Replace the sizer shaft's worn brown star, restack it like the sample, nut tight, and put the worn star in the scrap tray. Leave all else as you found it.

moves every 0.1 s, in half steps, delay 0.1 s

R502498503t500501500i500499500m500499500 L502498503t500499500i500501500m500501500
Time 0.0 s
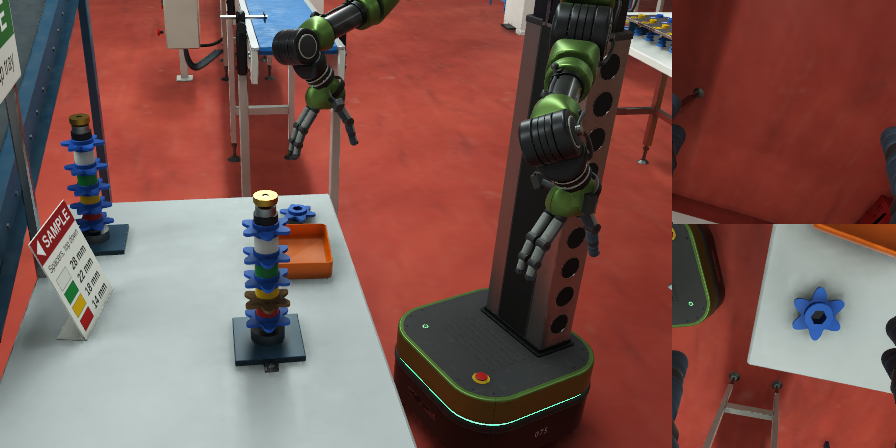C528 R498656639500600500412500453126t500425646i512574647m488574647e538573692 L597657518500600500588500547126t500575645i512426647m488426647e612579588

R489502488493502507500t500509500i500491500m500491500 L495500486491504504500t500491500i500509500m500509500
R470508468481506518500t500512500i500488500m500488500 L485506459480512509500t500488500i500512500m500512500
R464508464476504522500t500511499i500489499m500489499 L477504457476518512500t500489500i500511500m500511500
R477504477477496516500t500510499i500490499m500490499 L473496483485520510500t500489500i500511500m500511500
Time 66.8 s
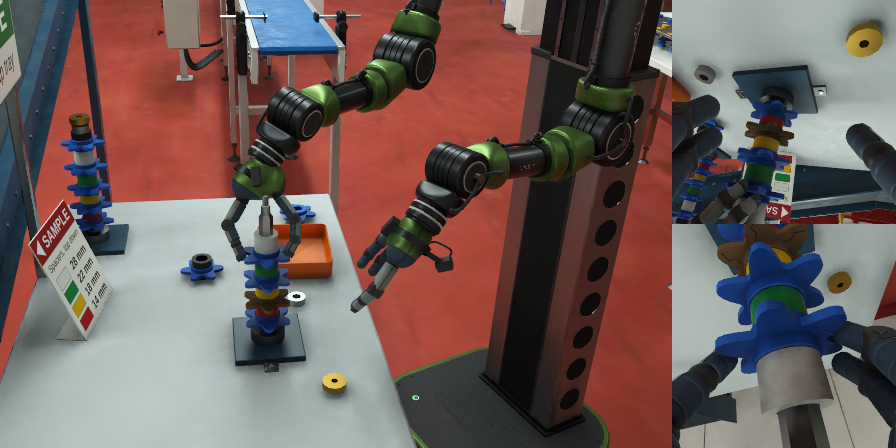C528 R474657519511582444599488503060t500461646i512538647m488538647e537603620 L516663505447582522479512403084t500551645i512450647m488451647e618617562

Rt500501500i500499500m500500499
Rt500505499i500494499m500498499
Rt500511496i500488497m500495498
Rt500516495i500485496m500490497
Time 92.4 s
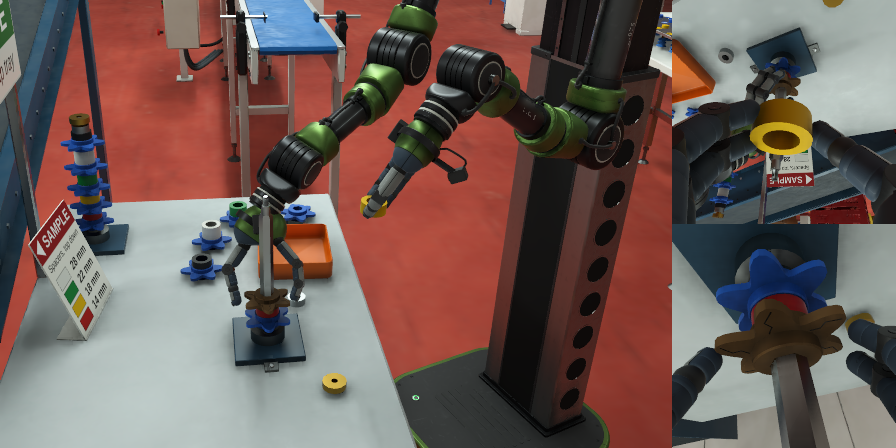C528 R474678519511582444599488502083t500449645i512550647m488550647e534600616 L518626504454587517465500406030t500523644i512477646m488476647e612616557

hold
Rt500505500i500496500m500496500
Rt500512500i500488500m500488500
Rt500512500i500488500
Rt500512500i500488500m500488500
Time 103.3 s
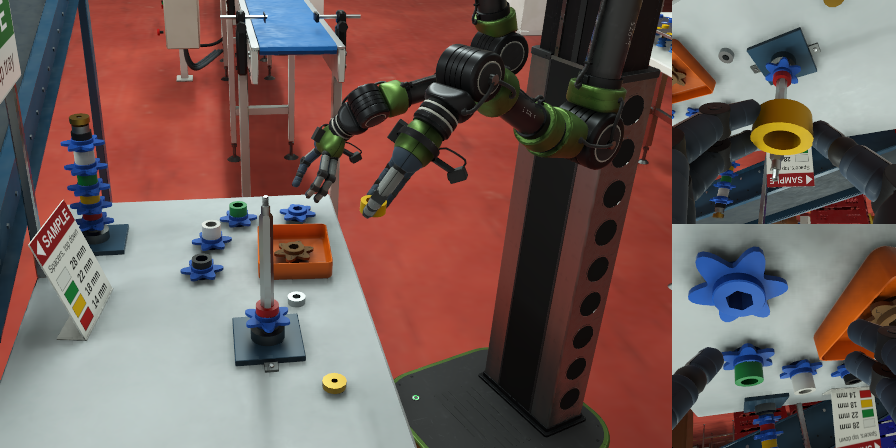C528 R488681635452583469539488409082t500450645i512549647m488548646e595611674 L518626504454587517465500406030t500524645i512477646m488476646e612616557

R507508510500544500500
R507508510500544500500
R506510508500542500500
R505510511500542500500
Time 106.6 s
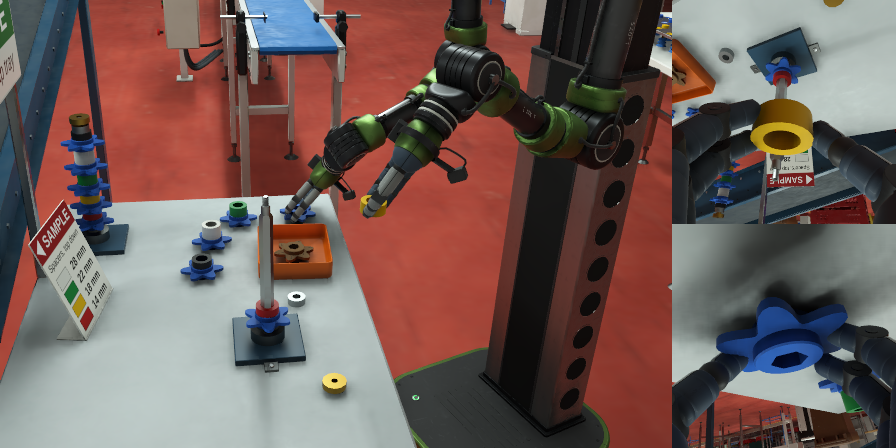C528 R483698642444582508470488405047t500467646i512536648m488528647e575616666 L518626504454587517465500406030t500524645i512477646m488476646e612616557

Rt500516496i500485497m500492498
R500496500t500517496i500481496m500490498
R501482502
R500464500
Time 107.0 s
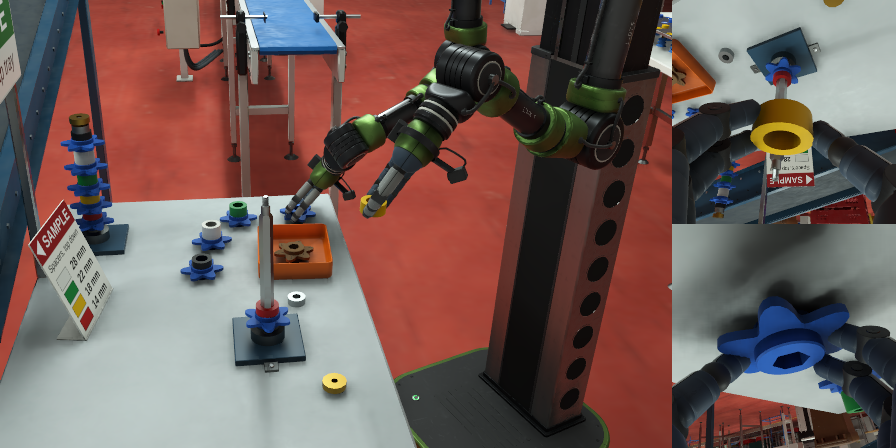C528 R483698642444582508470488405045t500469645i512536647m488527646e575616665 L518626504454587517465500406030t500524645i512477646m488476646e612616557

R500434497
R501412492500498500500
R501402473500488500500
R500408454500476500500
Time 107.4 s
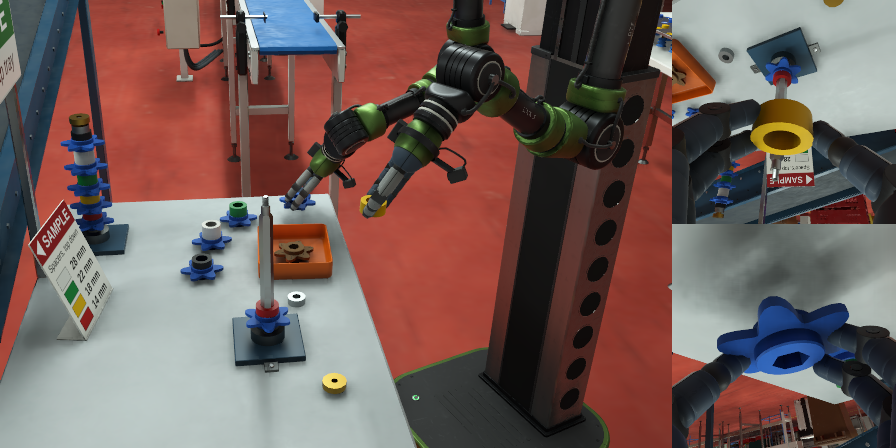C528 R483688641444582507470488405044t500469645i512536647m488526646e578616667 L518626504454587517465500406030t500524645i512477646m488476646e612616557

R498420433500464500500
R494432419500458500500
R493438410500454500500
R494440407498454501500
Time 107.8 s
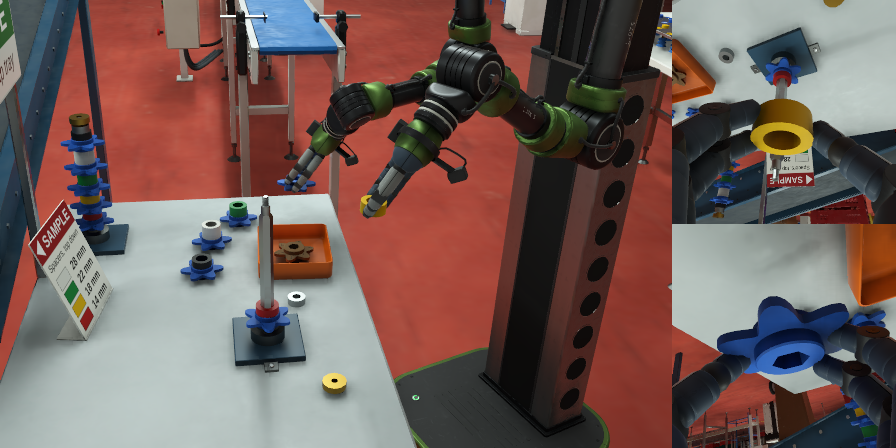C528 R482673630444582497488488401044t500469645i512536647m488526646e578616669 L518626504454587517465500406030t500524645i512477646m488476646e612616557

R494440407498454501500
R495440409498454501500
R494440407500454500500
R494440407500454500500
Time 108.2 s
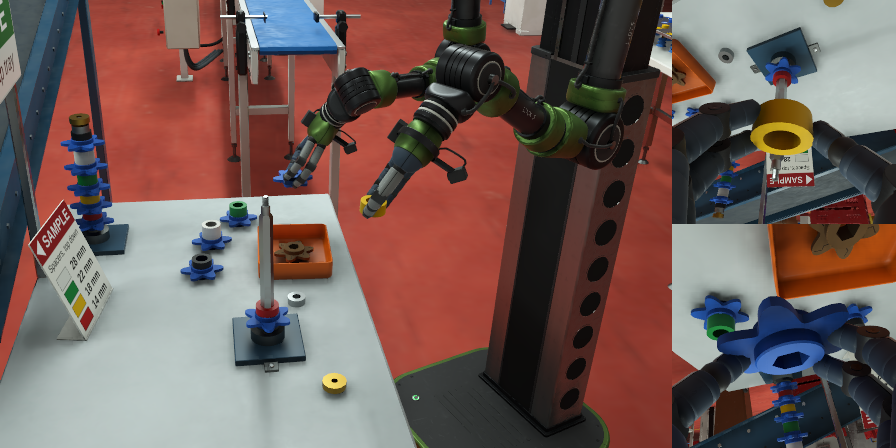C528 R481663613446582481516488402044t500469645i512536647m488526646e575616668 L518626504454587517465500406030t500524645i512477646m488476646e612616557

R494440407500454500500
R494438407498454501500
R494438407498452501500
R493440410498454501500
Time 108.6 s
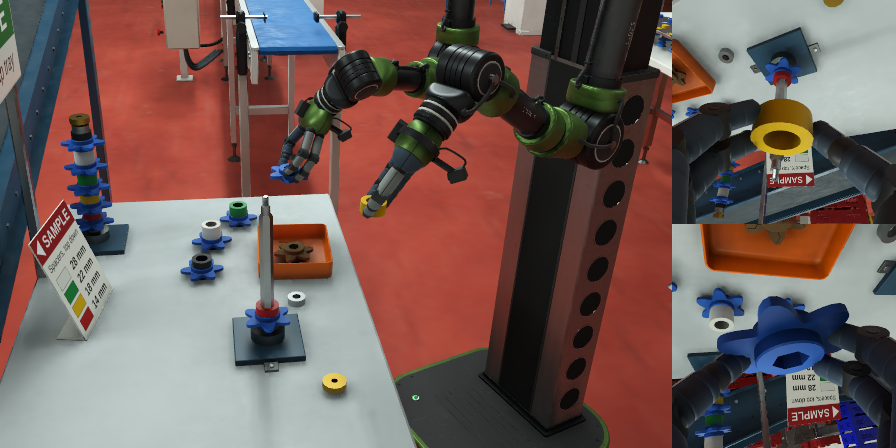C528 R480652596454582467543489411044t500469645i512535647m488526646e569617663 L518626504454587517465500406030t500524645i512477646m488476646e612616557

R492440408500454500500
R494440407500454500500
R494440407500454500500
R492440408497454500500
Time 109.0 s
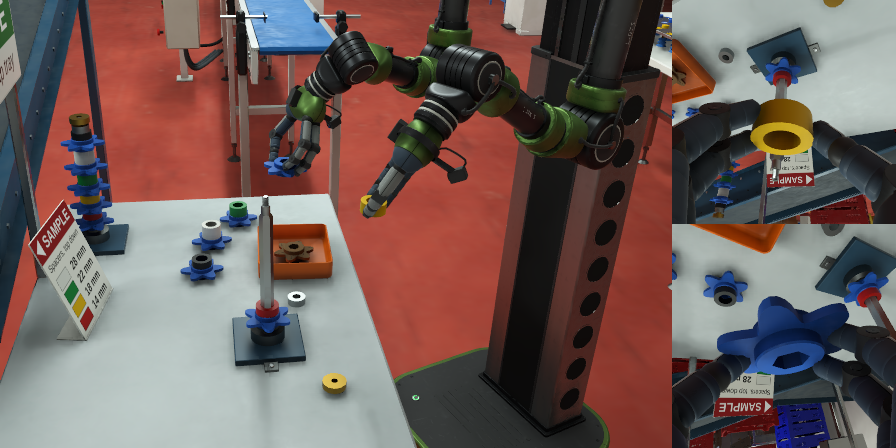C528 R479642579465583456567489426044t500469645i512535647m488526646e563617655 L518626504454587517465500406030t500524645i512477646m488476646e612616557

R491438406497454500500
R491438406498454501500
R493444405500454500500
R493450405500454500500
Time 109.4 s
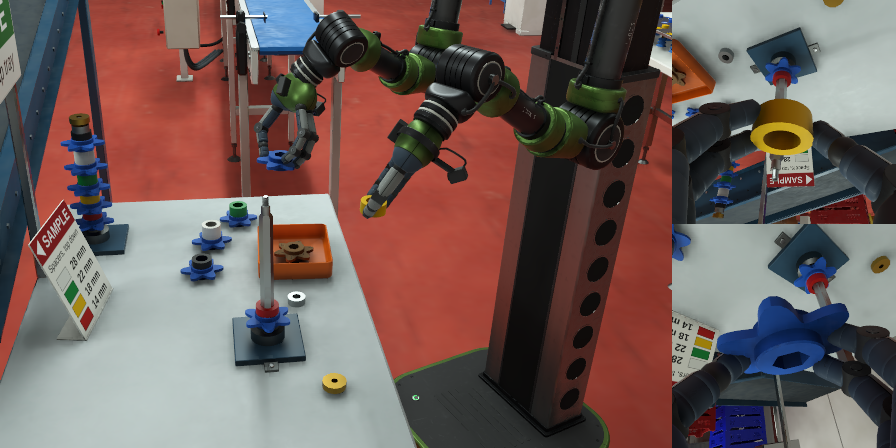C528 R477631562479582447585488448044t500469645i512535647m488526646e554615644 L518626504454587517465500406030t500524645i512477646m488476646e612616557

R493460402500454500500
R491468399498454501500
R491480396497454500500
R493488395497454500500
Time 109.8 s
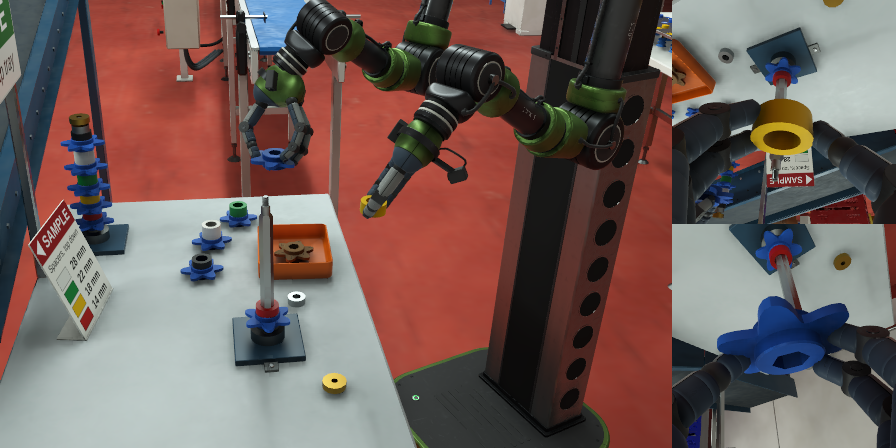C528 R476624544495583444596488474044t500469645i512535647m488526646e545610633 L518626504454587517465500406030t500524645i512477646m488476646e612616557

R493496405498460501500
R494502419498468501500
R497504436
R497504451
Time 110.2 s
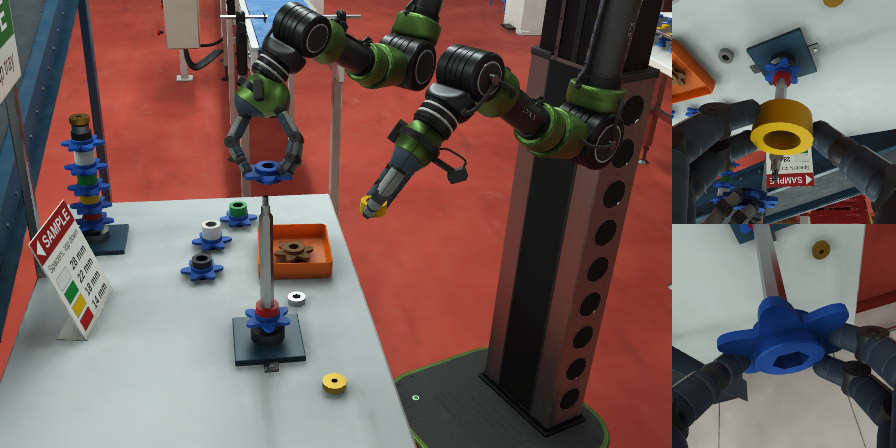C528 R475623524510582444599488501044t500469645i512535647m488526646e536603620 L518626504454587517465500406030t500524645i512477646m488476646e612616557

R499502471500498500500
hold
R502498499
hold
